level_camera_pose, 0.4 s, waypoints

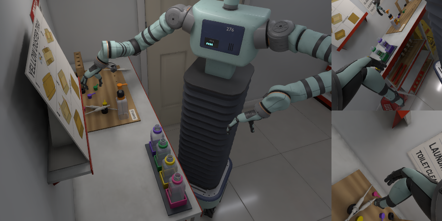R -337 672 959, -5 99 11, -93 0 -37, 50, tips 13 8 105, 18 70 105, 3 70 106. L 313 697 692, 0 100 0, 100 0 4, 81, tips 13 10 103, 18 -89 104, 3 -90 105. Base. Camera 879, 1 65 76, 100 -1 0
R416668490495599511407500463050t500500500i500500500m500500500 L578674423500600500600500504081t500500500i500500500m500500500 B500500500

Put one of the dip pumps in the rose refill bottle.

R403673525498599510403500477050
